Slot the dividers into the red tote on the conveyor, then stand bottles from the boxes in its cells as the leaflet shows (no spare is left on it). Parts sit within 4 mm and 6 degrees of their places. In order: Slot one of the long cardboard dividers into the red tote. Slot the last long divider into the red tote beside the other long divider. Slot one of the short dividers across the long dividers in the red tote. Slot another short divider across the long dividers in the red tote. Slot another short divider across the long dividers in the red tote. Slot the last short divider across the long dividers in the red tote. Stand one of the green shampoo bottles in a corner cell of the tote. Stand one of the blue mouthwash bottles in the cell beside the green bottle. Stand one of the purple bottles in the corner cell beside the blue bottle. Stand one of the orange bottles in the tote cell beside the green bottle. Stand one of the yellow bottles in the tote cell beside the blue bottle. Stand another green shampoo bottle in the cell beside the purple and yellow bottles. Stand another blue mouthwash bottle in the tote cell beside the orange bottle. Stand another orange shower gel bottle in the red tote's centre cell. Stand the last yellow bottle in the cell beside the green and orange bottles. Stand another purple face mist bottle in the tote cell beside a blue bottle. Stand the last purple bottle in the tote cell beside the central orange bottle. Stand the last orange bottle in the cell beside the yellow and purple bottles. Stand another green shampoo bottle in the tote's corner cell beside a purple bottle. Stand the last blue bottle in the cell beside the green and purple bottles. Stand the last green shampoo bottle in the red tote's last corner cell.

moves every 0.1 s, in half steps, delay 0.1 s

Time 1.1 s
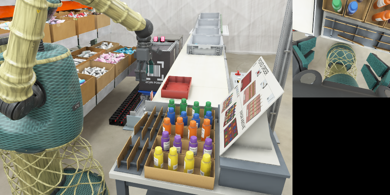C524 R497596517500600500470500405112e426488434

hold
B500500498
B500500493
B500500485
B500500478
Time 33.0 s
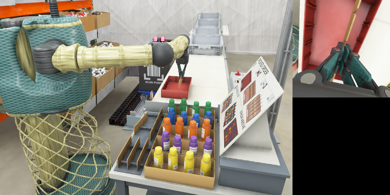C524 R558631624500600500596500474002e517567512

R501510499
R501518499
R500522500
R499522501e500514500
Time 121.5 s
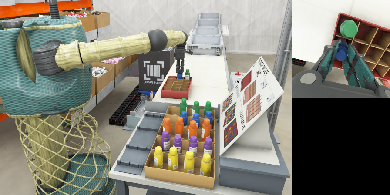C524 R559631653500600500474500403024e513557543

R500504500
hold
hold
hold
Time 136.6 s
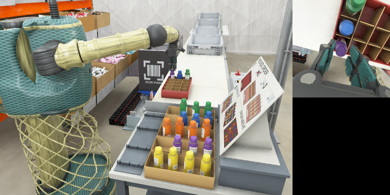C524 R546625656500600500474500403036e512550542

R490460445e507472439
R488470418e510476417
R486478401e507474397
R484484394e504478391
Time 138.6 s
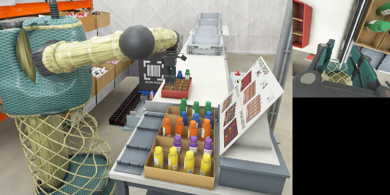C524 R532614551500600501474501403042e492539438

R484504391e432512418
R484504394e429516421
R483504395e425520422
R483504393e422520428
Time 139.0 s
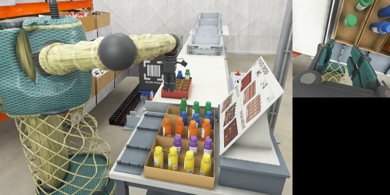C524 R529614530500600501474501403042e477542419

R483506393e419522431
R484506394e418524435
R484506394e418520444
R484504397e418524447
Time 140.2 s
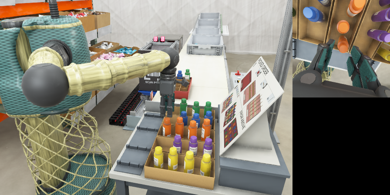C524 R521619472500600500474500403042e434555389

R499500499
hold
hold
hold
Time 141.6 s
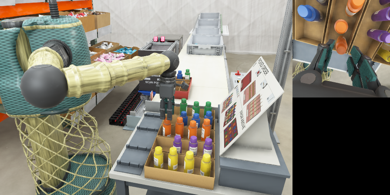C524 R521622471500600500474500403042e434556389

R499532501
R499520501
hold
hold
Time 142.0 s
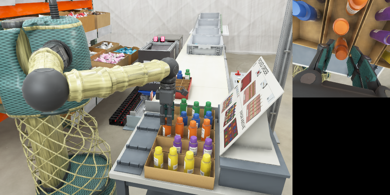C524 R521628471500600500474500403042e434558389

R500500500500500500460
R500500500500500500460
R500500500500500500460
R500498503500500500472
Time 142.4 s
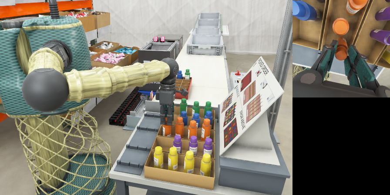C524 R521629471500600500474500403024e434558389

hold
hold
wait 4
R500482500
R500462500
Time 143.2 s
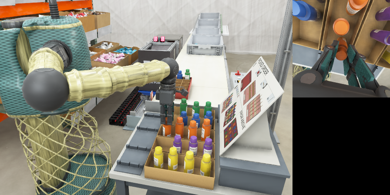C524 R521629471500600500474500403024e434558389

R499432501
R500410503
R500406503e499480501
R500414506e503482503
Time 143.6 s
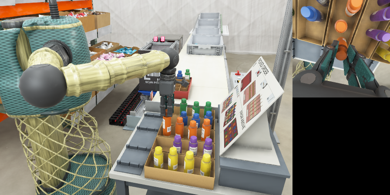C524 R521618471500600500474500403024e433554389

R506432517
R511448537
R520464565
R527472589
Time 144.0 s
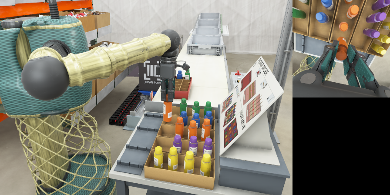C524 R522600475500600500474500403024e436549391

R531482602e585468548
R531488605e585470553
R533492606e586470561
R533492606e584472563
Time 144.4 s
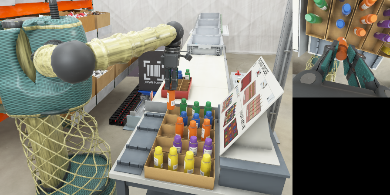C524 R528596496499600500474499403024e454542402

R534496607e581476566
R533498606e579480570
R533502606e575482572
R534502607e574480579
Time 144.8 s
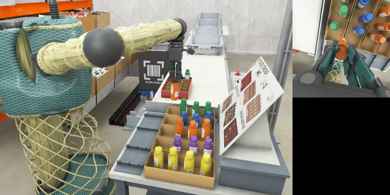C524 R534595516499600500474499403024e472536417

R534502607e570484580
R531502607e565488582
R531504607e563490587
R533506606e560492590
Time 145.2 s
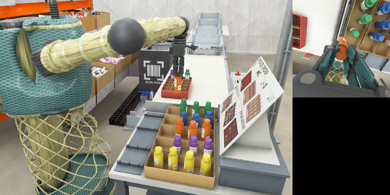C524 R542596542499600500474499403024e487532435

R534506605e555496592
R534506605e551498593
R533506606e548500596
R533508606e544502597
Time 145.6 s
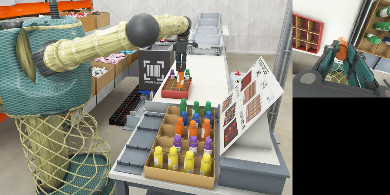C524 R548598565499600500474499403024e499531456

R534508605e540504599
R534508605e536508600
R534508605e531510602
R533512606e527514603
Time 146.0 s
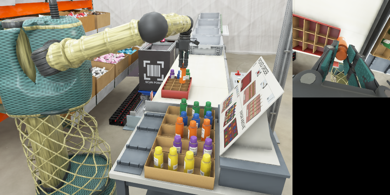C524 R555599588499600500474499403024e508532478

R534512605e523514607
R534514605e517516607
R533518600e515520607
R531520596e510524603
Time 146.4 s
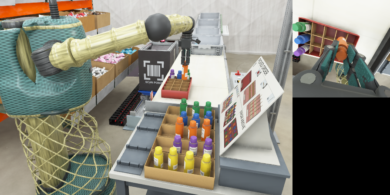C524 R562602611499600500474499403024e513535502

R529520585e505524592
R523522571e502522578
R519524552e500522559
R516522535e500518542
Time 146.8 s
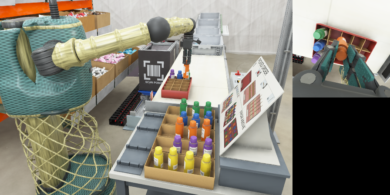C524 R567607630499600500474499403024e514541523

R510520518e500514523
R506514508e501510510
R501506501
hold
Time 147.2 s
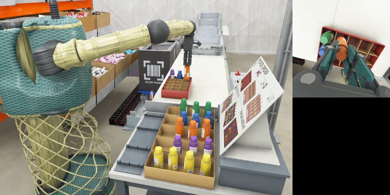C524 R569612636500600500474500403024e513544530

hold
R500498500
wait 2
R499500499
R500500497
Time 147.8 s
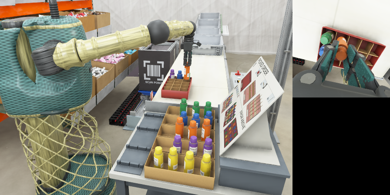C524 R569612636500600500474500403024e514544530

hold
hold
hold
R497512500
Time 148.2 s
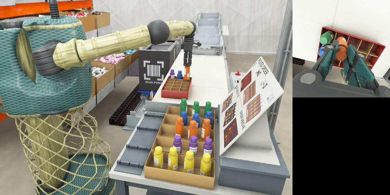C524 R569612636500600500474500403024e514544529

R497528500
R500546500e504526499
R500556500e506532500
R499556499e506528503
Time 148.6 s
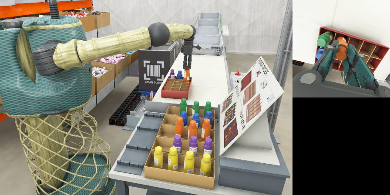C524 R569618636500600500474500403024e514547529

R500544500e503522500
R499526501e503518500
R499514501499500499512e500508500
R500504500
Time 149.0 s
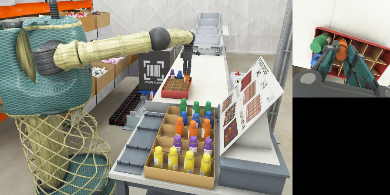C524 R569628636500600500474500403024e515552529

R500502500500500500500
hold
hold
hold
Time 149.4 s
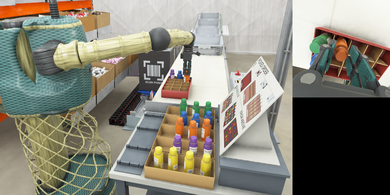C524 R569628636500600500474500403036e515553530

R500500500
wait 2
R499482499
R499464499
R499450499
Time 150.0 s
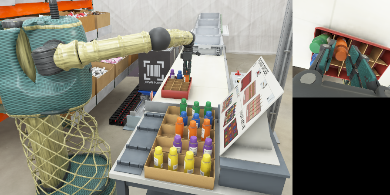C524 R569627635500600500474500403036e515552529

R496450493500500500506e497476489
R491454472e500478463
R483466446
R476474419
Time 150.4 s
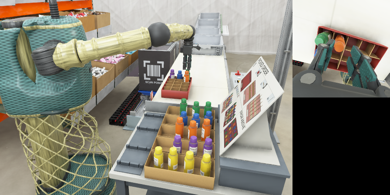C524 R568617633500600500474500403042e514546526

R471480404e497474395
R469488395e494484387
R469492393e488486387
R469496393e483486390
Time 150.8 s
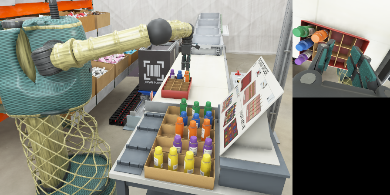C524 R563612613501600500474500403042e514540504

R469498395e480490395
R469500395e476492397
R467502394e471496398
R467502394e467498400
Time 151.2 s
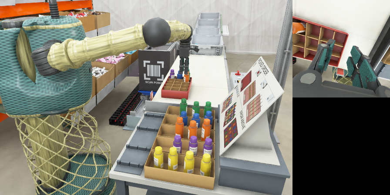C524 R556612590501600500474501403042e510537480

R467502394e461498400
R467504394e459500403
R469506393e454504404
R469506393e450504405
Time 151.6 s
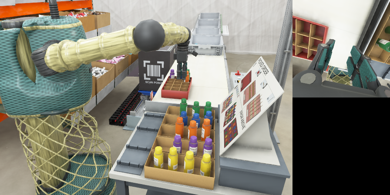C524 R550612567501600500474501403042e502537458

R469506395e447506411
R469504395e443508413
R467506394e439512414
R467508394e435514415
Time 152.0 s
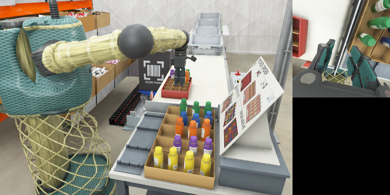C524 R543613544501600500474501403042e491538437

R467508394e432516418
R469508395e428514422
R469506395e425520425
R469508395e421524427
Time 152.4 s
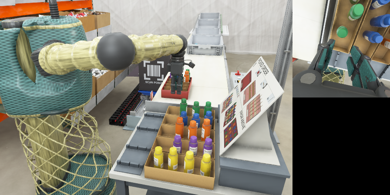C524 R537615521501600500474501403042e476541419

R469508395e418520432
R467508397e416524437
R467506397e415528441
R469506395
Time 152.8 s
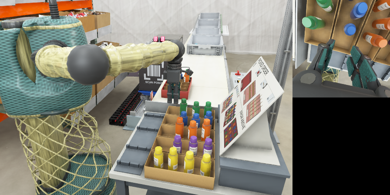C524 R530617498500600500474501403042e458547403

R467508397
R469508398
R469508398e412534461
R469508395e409538464
